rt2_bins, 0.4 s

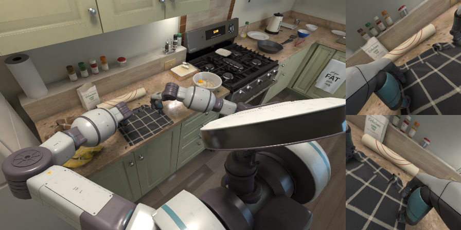R 808 -202 935, 1 0 -100, 100 0 1, 44, tips 21 26 153, 30 91 155, 5 90 155. L 805 59 935, 0 0 -100, -100 0 0, 44, tips 22 -26 153, 30 -90 155, 6 -90 155. Base. Camera 32 287 1796, 55 -45 -71, -60 -80 4

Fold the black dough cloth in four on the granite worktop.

0 128 128 128 128 128 128 179 128 133 128 128 123 128 128 124 128 128 128 128 128 128 128 182 128 123 128 128 133 128 128 132 128 128 128 128
